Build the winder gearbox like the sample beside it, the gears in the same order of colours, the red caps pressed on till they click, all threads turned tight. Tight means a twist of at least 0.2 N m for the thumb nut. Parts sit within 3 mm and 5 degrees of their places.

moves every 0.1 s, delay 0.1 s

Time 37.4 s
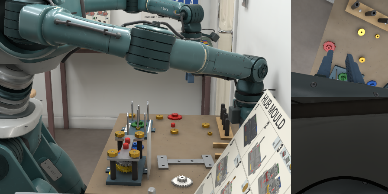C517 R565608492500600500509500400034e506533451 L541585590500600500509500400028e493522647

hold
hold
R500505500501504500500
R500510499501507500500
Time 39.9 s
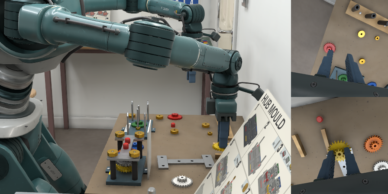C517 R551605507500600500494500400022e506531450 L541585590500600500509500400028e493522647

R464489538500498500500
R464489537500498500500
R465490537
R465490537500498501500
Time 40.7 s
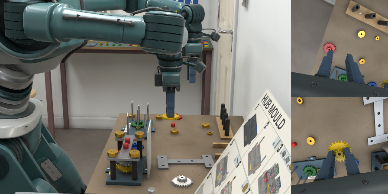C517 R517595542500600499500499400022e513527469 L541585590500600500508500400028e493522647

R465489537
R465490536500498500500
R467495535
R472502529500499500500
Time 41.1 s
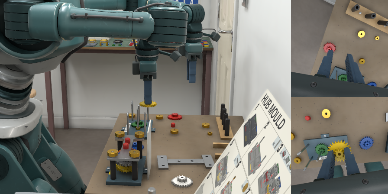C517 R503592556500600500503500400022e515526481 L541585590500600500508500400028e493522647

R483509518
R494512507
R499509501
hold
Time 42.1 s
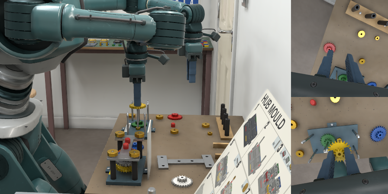C517 R497596563500600500504500400022e515529491 L541585590500600500508500400028e493522647

R500505501
R500506500
R500506500
R500506500
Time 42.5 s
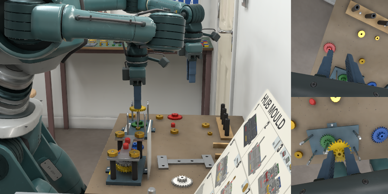C517 R497599563500600500504500400022e515531491 L541585590500600500508500400028e493522647

R500506500
R500506500
R500505500
R500505500
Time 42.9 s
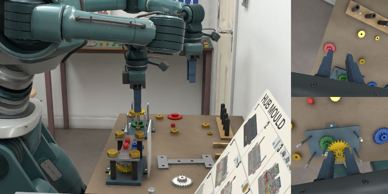C517 R497601563500600500504500400022e515532491 L541585590500600500509500400028e493522647

R500505500
R500506500
R500506500
R500506500
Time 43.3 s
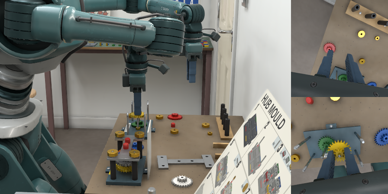C517 R497604563500600500504500400022e514534492 L541585590500600500508500400028e493522647

R500505500
R500505500
R500505500
R500506500
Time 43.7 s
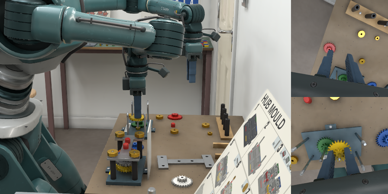C517 R497606563500600500504500400022e514535492 L541585590500600500508500400028e493522647

R500506500
R500505500
R500505500
R500506500
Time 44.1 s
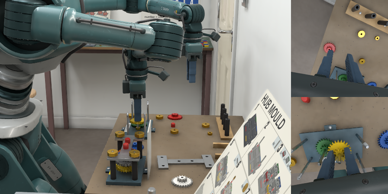C517 R497609563500600500504500400022e514536492 L541585590500600500508500400028e493522647

R500506500
R500505500
R500505500
R500505500
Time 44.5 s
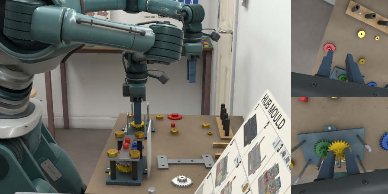C517 R497611563500600500504500400022e514537492 L541585590500600500508500400028e493522647

R500504500
R500502500500500500510
R500501500500500500506
hold
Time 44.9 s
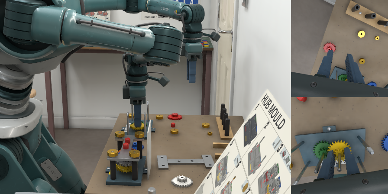C517 R497613563500600500504500400028e514538492 L541585590500600500508500400028e493522647

hold
hold
hold
R500494500
R500486500
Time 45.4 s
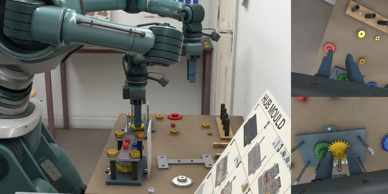C517 R497612563500600500504500400028e514538492 L541585590500600500508500400028e493522647

R500473500
R501462499 L499501500500500500506
R502456495 L496505502
R504456489 L492512504
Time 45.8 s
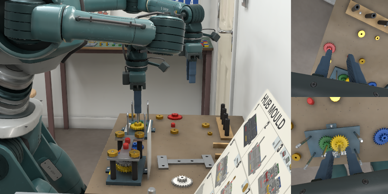C517 R498596562500600500504500400028e515529490 L540585590500600500508500400034e492522648

R510467477500502500500 L486523508
R516480464500504500500 L480532511e489510513
R519490457500504501500 L477536511
R519496455500504500500 L479535511
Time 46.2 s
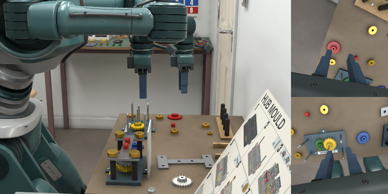C517 R504586548500600501500501400028e514523474 L532598594500600500509500400034e488527653

R519498455499504500500 L486528508
R519498455499504500500 L494518503
R518499457500504500500 L498509500
R516499462500503500500
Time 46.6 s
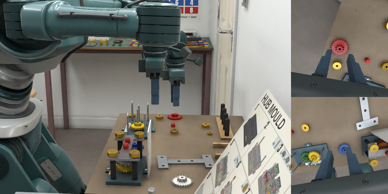C517 R512585528500600501493501400028e508522453 L528607596500600500509500400034e486531655

R512499472499502500500
R508499483
R504500492499501500500
hold
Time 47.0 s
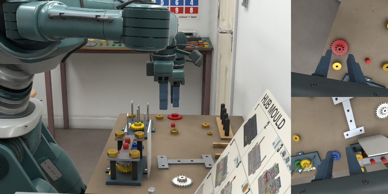C517 R516585519500600500491500400028e504522446 L528607596500600500509500400034e486531655

hold
hold
L501503500500496500500
L501507500500492500500
L500511500500489500500
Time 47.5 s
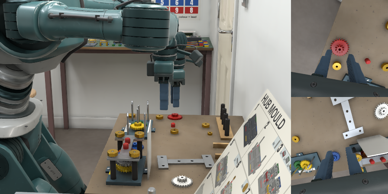C517 R516585519500600500491500400028e504522446 L528608596500600500513500401034e486532655

L500513500500487500500
L500515500499488500500
L500514500499491500500
L500512500
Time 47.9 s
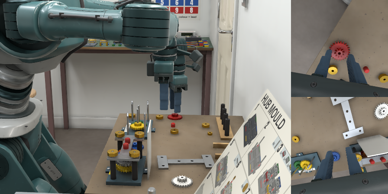C517 R516585519500600500491500400028e504522446 L529613596500600499529499404034e486534654

L500508500
L500504500
hold
hold
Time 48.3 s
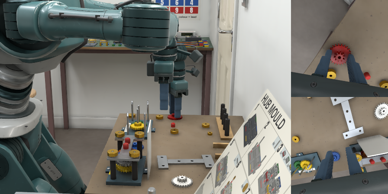C517 R516585519500600500491500400028e504522446 L529617596500600499532499405034e486536653

L500500500500500500466
hold
hold
hold
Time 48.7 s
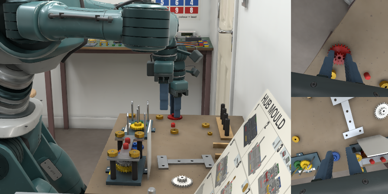C517 R516585519500600500491500400028e504522446 L529617596500600499532499405022e486536653

hold
hold
L500493500
L500484500
L499470499
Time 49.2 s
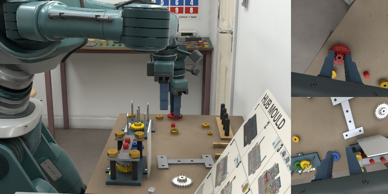C517 R516585519500600500491500400028e504522446 L529614596500600499532499405022e486535654

L498459499
L492458494500502500500
L485465488501505500500e501482501
L478477481501510500500
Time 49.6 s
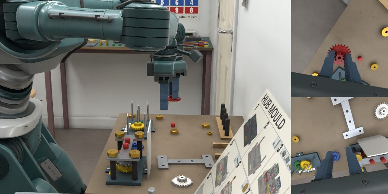C517 R516585519500600500491500400028e504522446 L526598594500600499530499405022e485529656

L472487476500515501500
L466492472500518501500
L463493469500518500500
L464495470500517500500
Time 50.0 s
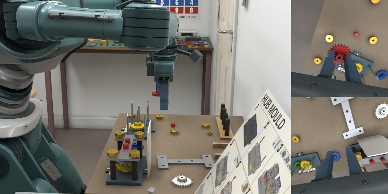C517 R516585519500600500491500400028e504522446 L510592582500600500504500400022e488525653

L468496473500515501500
L474501479500512501500
L482507485500509500500
L490513491499505500500
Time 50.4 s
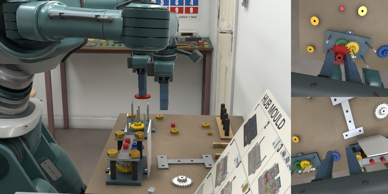C517 R516585519500600500491500400028e504522446 L499592572500600500485500401022e493527647

L496514496e502505496
L499509499
L500503500500500500500
hold
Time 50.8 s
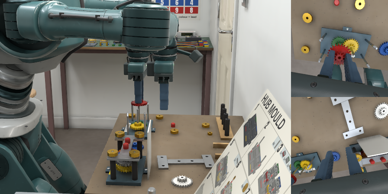C517 R516585519500600500491500400028e504522446 L498596571500600499483499401022e494528646

hold
L500501500
L500502500
L500504500500501500500
L500505500
L499506500
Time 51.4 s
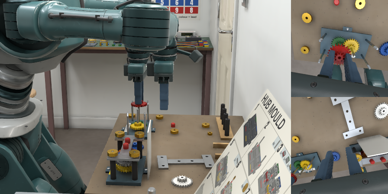C517 R516585519500600500491500400028e504522446 L497597571500600499482499402022e494529646

L500507500
L500506500
L500505500
L500505500
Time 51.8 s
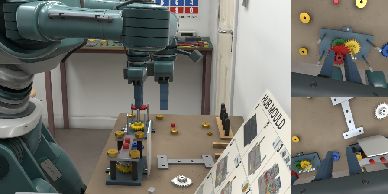C517 R516585519500600500491500400028e504522446 L497600571500600499482499402022e494530645

L500505500
L500506500
L500506500
L500505500
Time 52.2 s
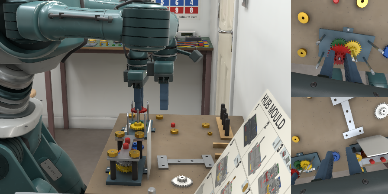C517 R516585519500600500491500400028e504522446 L497602571500600499482499402022e494531645

L500505500
L500506500
L500506500
L500505500
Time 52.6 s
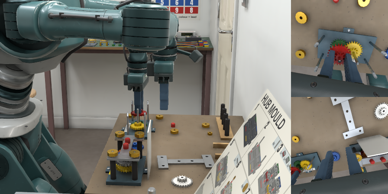C517 R516585519500600500491500400028e504522446 L497605571500600499482499402022e493533645

L500505500
L500506500
L500506500
L500505500
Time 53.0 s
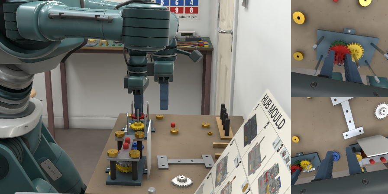C517 R516585519500600500491500400028e504522446 L497607571500600499482499402022e493534645

L500505500
L500506500
L500505500
L500503500
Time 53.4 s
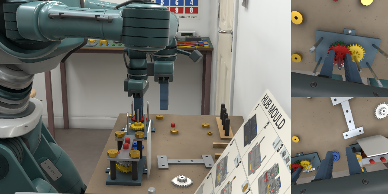C517 R516585519500600500491500400028e504522446 L497610571500600499482499402022e493536644

L500502500500500500510
L500501500500500500506
hold
hold
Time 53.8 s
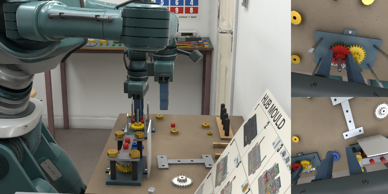C517 R516585519500600500491500400028e504522446 L497611571500600499482499402028e493536644

hold
hold
R501502495500500500506 L500493500
R503506488500500501500 L501484500
